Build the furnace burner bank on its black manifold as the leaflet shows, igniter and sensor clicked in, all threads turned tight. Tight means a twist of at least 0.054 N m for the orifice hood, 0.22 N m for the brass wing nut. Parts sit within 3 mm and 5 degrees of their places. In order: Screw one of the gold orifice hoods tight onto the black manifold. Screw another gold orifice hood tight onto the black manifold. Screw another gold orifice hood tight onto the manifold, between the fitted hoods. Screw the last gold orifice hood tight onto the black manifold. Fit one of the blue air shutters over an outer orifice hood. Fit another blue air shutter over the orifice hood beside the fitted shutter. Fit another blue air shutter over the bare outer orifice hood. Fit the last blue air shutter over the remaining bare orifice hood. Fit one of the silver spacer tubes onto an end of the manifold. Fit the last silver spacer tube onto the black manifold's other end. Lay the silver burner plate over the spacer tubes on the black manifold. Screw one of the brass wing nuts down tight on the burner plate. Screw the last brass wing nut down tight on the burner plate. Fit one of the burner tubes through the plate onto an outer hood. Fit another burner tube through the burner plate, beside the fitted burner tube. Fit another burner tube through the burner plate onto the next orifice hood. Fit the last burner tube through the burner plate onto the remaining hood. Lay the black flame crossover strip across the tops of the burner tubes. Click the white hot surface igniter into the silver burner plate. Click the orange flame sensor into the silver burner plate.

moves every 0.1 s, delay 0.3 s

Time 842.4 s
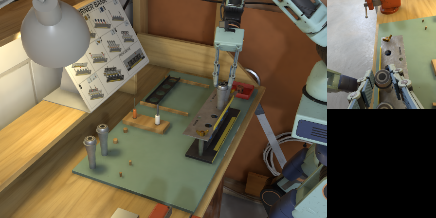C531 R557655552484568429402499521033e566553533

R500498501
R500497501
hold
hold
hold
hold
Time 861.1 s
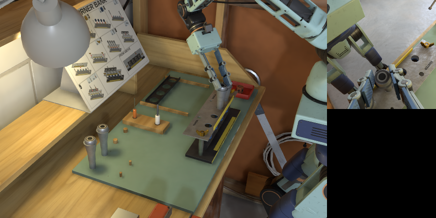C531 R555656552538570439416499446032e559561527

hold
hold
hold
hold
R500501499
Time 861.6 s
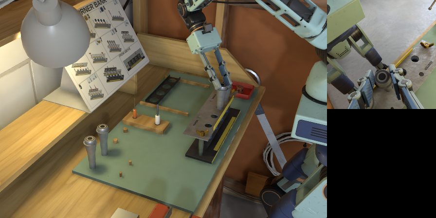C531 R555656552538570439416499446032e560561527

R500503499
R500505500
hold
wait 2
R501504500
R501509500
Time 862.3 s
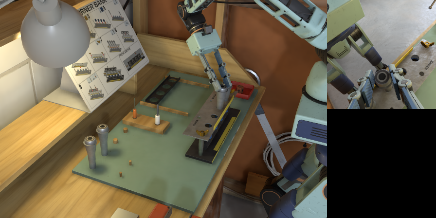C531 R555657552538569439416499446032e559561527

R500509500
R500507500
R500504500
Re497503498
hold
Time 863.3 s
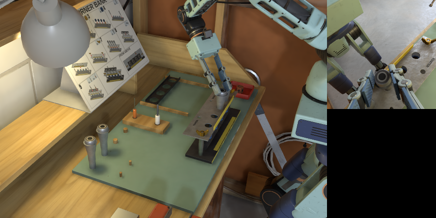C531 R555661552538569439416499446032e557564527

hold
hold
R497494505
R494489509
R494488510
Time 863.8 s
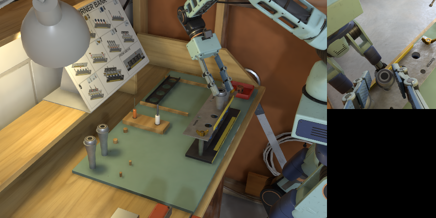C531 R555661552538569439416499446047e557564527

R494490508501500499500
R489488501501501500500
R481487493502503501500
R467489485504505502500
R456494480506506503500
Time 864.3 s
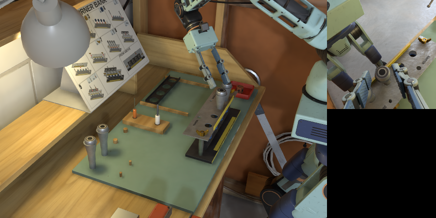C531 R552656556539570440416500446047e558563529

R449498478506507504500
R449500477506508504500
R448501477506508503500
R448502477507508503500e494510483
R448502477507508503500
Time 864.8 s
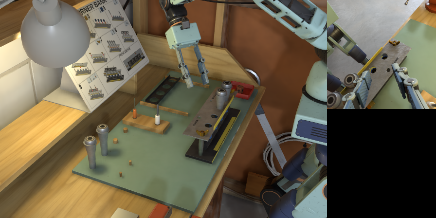C531 R531652546529577443411500455047e559561522

R448501477507508503500
R448501478506508503500
R447501477507508503500
R447501477507508503500
R448502477507508503500
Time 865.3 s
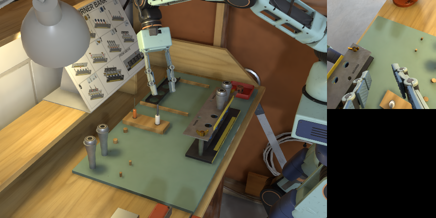C531 R503652533518585450405501467047e556567514

R448503478507508503500
R448504478507508503500
R453509481506508502500
R458515483505507502500
R471519489503505502500
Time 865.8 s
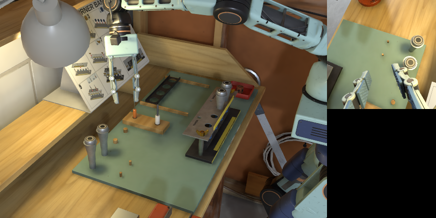C531 R476653519509591460402501480047e551578512

R485520495
R494513499500501501500
R497505501500501501500
hold
hold
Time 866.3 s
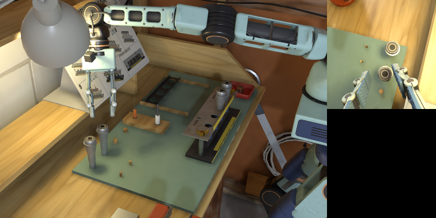C531 R461661512504594466401500488047e544595519

hold
hold
hold
R500501501
hold
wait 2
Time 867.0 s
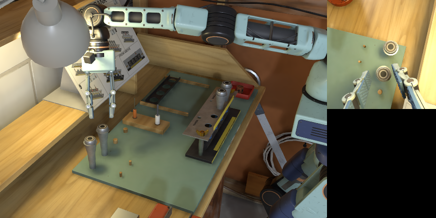C531 R460662512503594466401500489047e544596519

R500508500
R500516500
R500521500
R499520500
R500516500
R500512500
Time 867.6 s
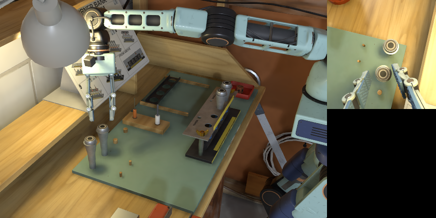C531 R460665512503594466401500489047e544597519

hold
R500501500
R500500500
hold
R500500500500500500460
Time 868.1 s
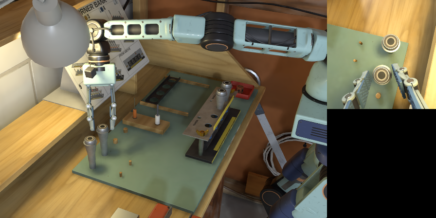C531 R460673512503594466401500489047e544600518

R500500500500500500460
R500500500500500500460
R500500500500500500460
hold
hold
R500499500
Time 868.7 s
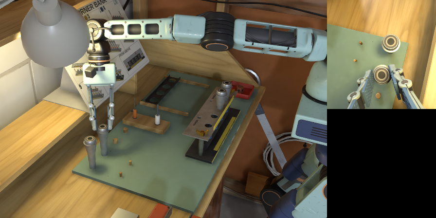C531 R460673512503594466401500489033e544600518

R500489500
R501477500
R509469502
R519469505500501500500
R530477507500503500500
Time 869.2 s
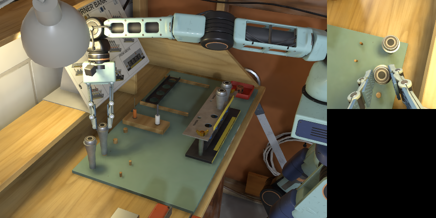C531 R460670512503594466401500489032e544599518

R538486510501503499500
R545492512501503499500
R550491513501504499500
R554490514500504498500
R556490514500504498500
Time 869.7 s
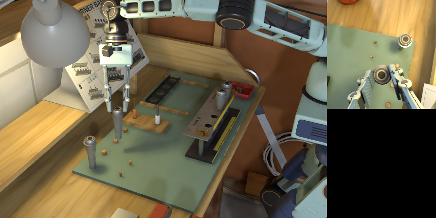C531 R474658516501594466400498493032e551579505

R554490515501504498500
R555490515501504498500e528471490
R555490514500504499500e528473493
R555490515500504499500
R555489515501504499500
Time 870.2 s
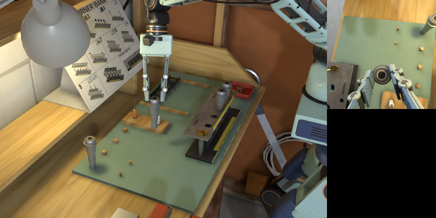C531 R503652525498594466400499502032e567558496

R555490515501504498500
R554490515500504498500
R552491515500504499500
R543495512500503499500e525485505
R529503508500502499500
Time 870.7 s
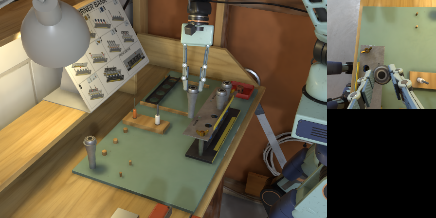C531 R533647533495594466401499511032e585542496

R515508505501501498500
hold
hold
hold
hold
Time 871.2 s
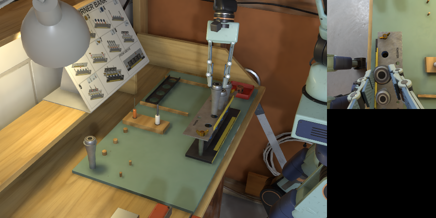C531 R550647538494594466401500515032e595535499

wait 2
R500504500
R500509499
R500510500
R500508500
R500504500
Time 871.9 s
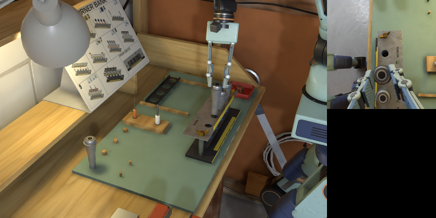C531 R550648538495594467401500515032e595536499

R500501500
hold
hold
R500505500
R500510500
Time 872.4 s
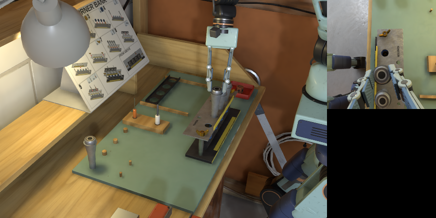C531 R550652538495594467401500515032e592537499

R500510500
R500507500
R501505500
R500505500
hold
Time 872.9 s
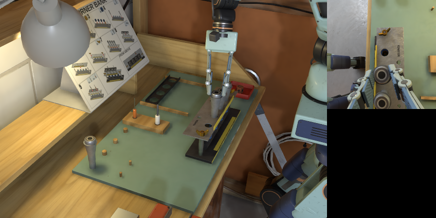C531 R549655538495594467401500515032e590538499

hold
hold
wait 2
R500504500
R500509500
R500509500
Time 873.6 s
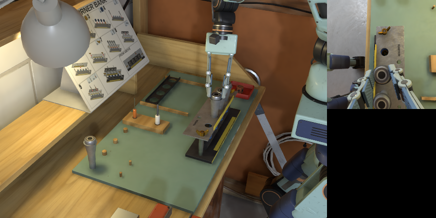C531 R549657538495594467401500515032e589539499

R501507500
hold
R500501501
hold
hold
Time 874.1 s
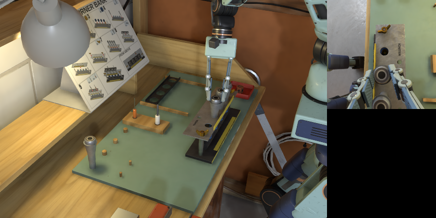C531 R550660538495594467401500515032e586540500

R500500500500500500514
hold
hold
hold
hold
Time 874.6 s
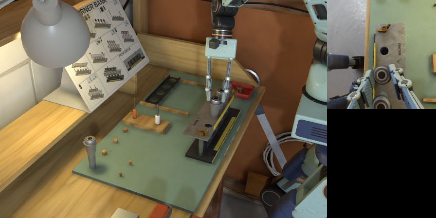C531 R550661538495594467401500515036e586540500

hold
R498489499
R494476497500501501500
R483469493499503501500
R470471488499505500500
R457481484499506500500
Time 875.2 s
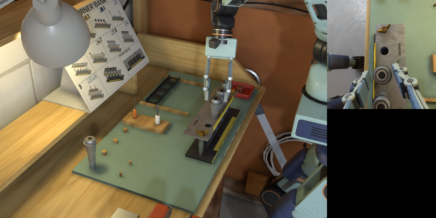C531 R549659538495594467401500515047e587540500

R451493480498507500500e482515487
R448501479497508500500e476519488
R448504479497509501500e477519490
R449505480498509502500
R448505479498508502500
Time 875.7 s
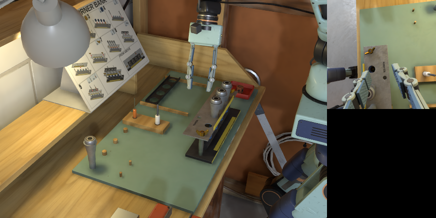C531 R532647530491594466403499524047e589540495

R448504480498508502500
R448504480498509502500
R448504480498509502500
R447505479498509502500
R447505480498509502500
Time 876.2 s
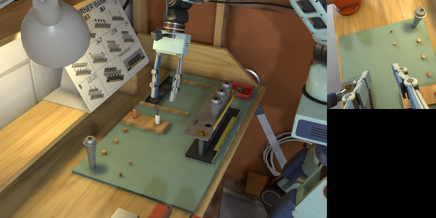C531 R504649518485592464408500538047e577551490

R447505480498508503500
R448505481498508503500
R449507480498509503500
R453513482498508502500
R460518484498507502500
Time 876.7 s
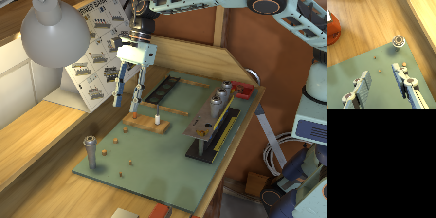C531 R477651506478591464415500552047e566564489

R473521491499505502500
R486519496
R495512500
hold
hold
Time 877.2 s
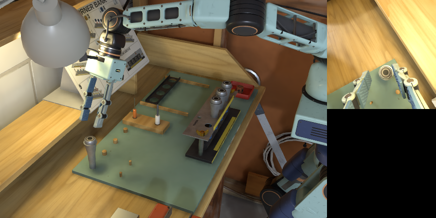C531 R455658497473590465421500562047e555579492

hold
R500509500e499506496
R500517500
R500522500
R499520500
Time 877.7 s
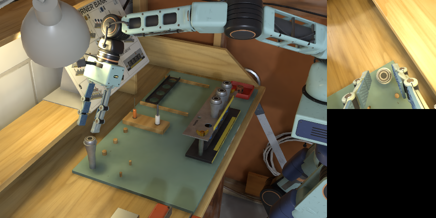C531 R454661496471589465422500562047e555580492

R500516501
R500511500
R500505500
hold
hold
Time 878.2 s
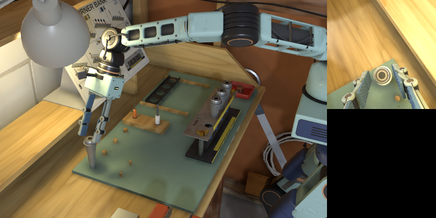C531 R453671496472589465422500562047e553585491

R500500500500500501460
R500500500500500501460
R500500499500500500460
R500500500500500499463
hold
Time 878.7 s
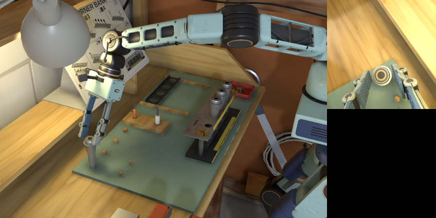C531 R453672497471589465422499562042e553586491

hold
R500499500
R500489500
R501477500
R506467501
R514463504500498500500
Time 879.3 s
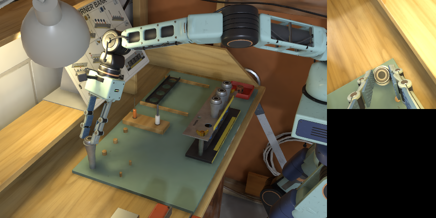C531 R453672496471589465422499562032e553586491

R528466509500495500500
R542472512500492500500
R550479514500492500500
R553484515500491499500
R554486514500490498500e523472498
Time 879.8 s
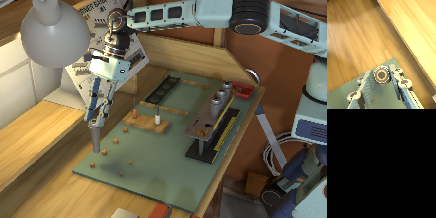C531 R460656499472589464420499560032e559574490

R553487515501490498500e523475499
R553487515501491499500e524474502
R554487515500491499500
R554486515500490498500
R554486515500490498500
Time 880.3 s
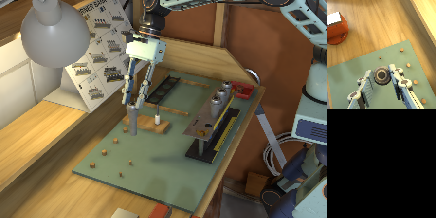C531 R488647507477589460411498546032e573556488

R554487516500491499500
R554487516500491499500e529478511
R554489516500490499500e529481511
R552495515501490499500e527482513
R545509513501492499500e516489512
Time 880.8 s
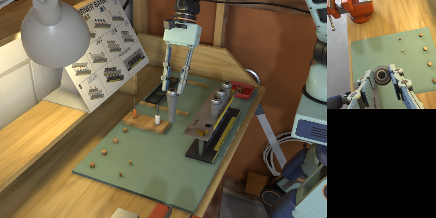C531 R517639516484589457405498532032e588541494

R534522510500494498500
R519526506500496498500
R508522503
R503513501
hold
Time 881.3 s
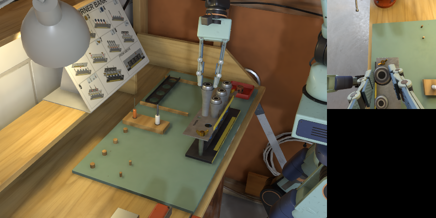C531 R541641524491589455402499517032e599533500

hold
hold
hold
hold
hold
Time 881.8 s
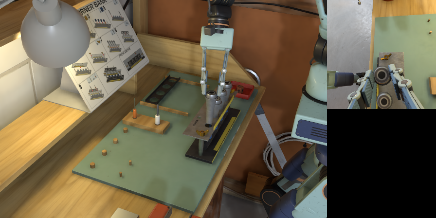C531 R544647525492589455401500516032e595535500

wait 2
R499505500
R499509500
R499510500
R500508500
R500504500
R500501500
hold
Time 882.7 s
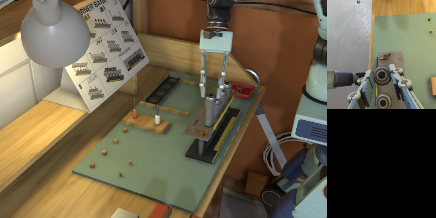C531 R543650525493589455401500516032e592536500

hold
R500505500
R500510500
R500510500
R500507500
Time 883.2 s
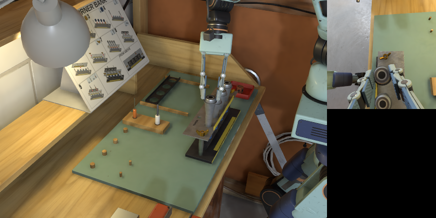C531 R543652525492589455401499516032e592537500

R500505500
R500504500
R500503500
hold
hold
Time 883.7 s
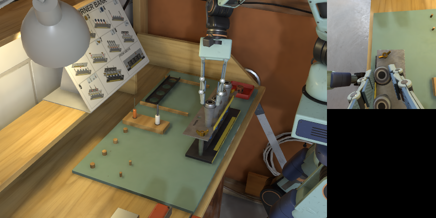C531 R543656525492589455401500516032e588539500

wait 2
R500504500
R500508500
R500509500
R500507501
hold
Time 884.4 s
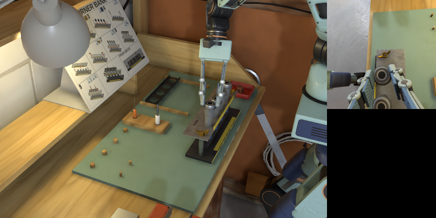C531 R543657525493589455401500516032e587539499

R500501500
hold
hold
R500500500500500500514
hold
hold
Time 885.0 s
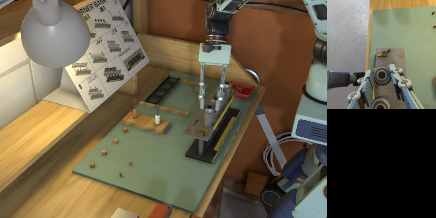C531 R543660525492589455401500516032e585541500

hold
hold
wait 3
R499490505501500500500
R496481513502501500516
R492484529504502500500e497501504
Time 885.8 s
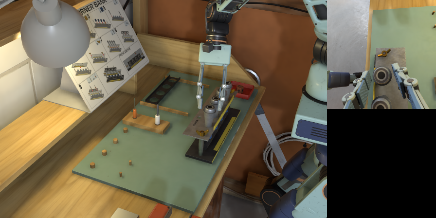C531 R543660525492589455401500516047e585541500

R487493543505503499500
R484502550506504498500
R484507552507504498500
R484510554508504498500
R484510553508504499500
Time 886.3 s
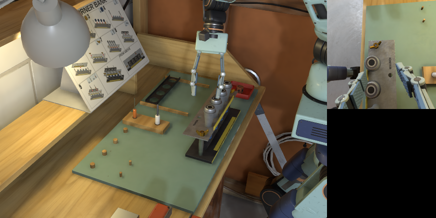C531 R540654536492592461402499518063e583541502

R484510553508505499500
R485510553507505499500
R484510553507504498500
R484510553508504498500e478527522
R484510553508504498500e480528523
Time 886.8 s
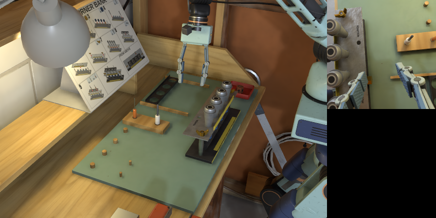C531 R530659565493596474403500526063e567552511

R484510553508504498500
R484510553508504499500
R484511552508504499500
R484515551507504498500
R485521547507504498500
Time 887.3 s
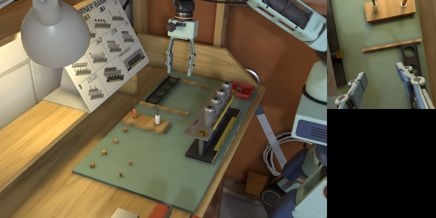C531 R521664594496599486405501533063e555567526

R488528537506503499500
R491533526505502500500
R495531514
R498523505
R499512500
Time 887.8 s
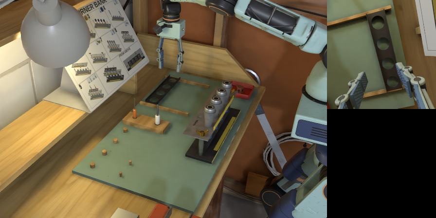C531 R513674619500600498408501539063e550584543

R499504500
hold
hold
R500508500500501500500
R500516500
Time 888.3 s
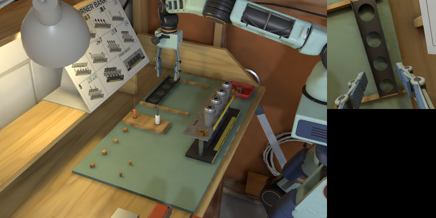C531 R512685623500600500408500540063e548591546

R500521500
R500519500
R500515500
R500511500
R500505500
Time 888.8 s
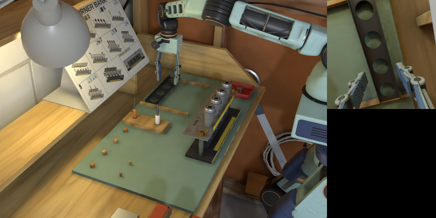C531 R512691623500600500409500540063e548594547

R500502500
hold
R500500500
hold
hold
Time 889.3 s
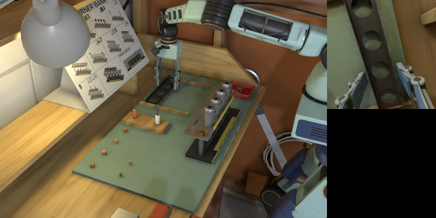C531 R512696623500600500409500540063e547596547

hold
R500499499
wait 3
R500500500500500500460
R500500500500500500460
R500500500500500500460
R500500500500500500460
